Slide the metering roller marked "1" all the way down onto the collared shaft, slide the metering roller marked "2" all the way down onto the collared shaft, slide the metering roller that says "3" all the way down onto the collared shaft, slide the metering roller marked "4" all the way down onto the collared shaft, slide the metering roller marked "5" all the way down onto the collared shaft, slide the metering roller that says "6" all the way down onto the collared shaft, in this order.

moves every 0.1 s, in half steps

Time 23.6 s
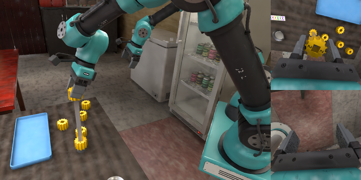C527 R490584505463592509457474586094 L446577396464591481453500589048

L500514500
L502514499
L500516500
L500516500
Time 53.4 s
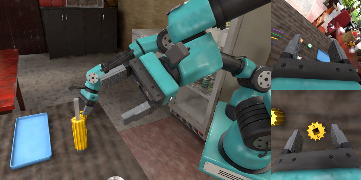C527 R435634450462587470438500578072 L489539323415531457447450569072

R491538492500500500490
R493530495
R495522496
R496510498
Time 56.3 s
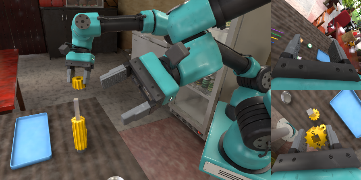C527 R447573408495588452400500510048 L489539323415531457447450569072

R513492454499484498500
R507496475
hold
hold
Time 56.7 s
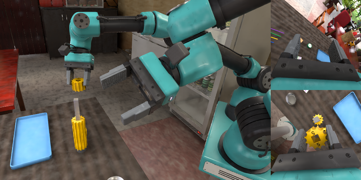C527 R449572404498588452400500505048 L489539324415531457447450569072

hold
R498504480
R496506461
R497508458500498500500
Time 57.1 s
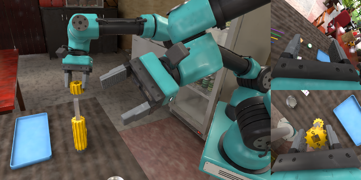C527 R448573398498588452400500505048 L489539323415531457447450569072

R497510467
R498512476
R497512486
R499512494
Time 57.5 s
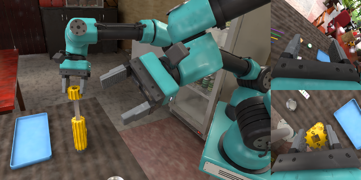C527 R448575394498587452400501504048 L489539324415531457447450569072

R502514499
R501514502
R498514501
R500514500
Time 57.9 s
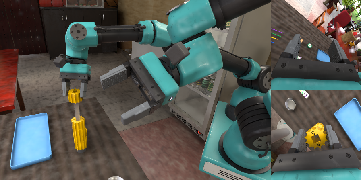C527 R448579394498587452400501504048 L489539323415531457447450569072

R500514500
R500508500
hold
hold
hold
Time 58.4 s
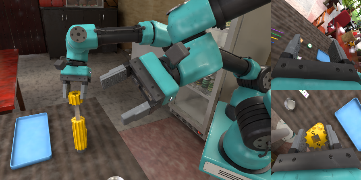C527 R448580394498587452400501504048 L489539323415531457447450569072

R500514500500500500509
R500530500498500501500
R500534500496500500500
R500526500491500500500
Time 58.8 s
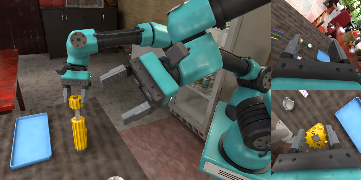C527 R448585394498587450400500504049 L489539323415531457447450569072

R499522498482500501500
R499518498473500501500
R502518499469500502500
R502518499467500503500
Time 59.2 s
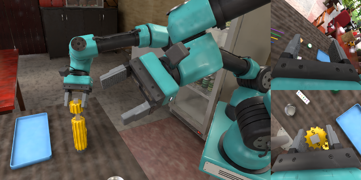C527 R448589393497578438400500504049 L489539323415531457447450569072

R499518498469500502500
R499518498472500500500
R502524499479500500500
R500528500487500501500
